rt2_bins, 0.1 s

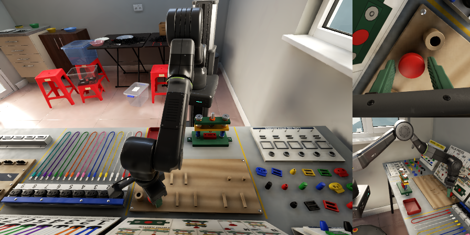R 747 40 795, 0 0 -100, -54 -84 0, 50. Base. Camera 929 207 1318, -71 -28 -64, -33 94 -5

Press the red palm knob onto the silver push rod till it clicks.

0 128 128 129 128 128 128 232 128 128 128
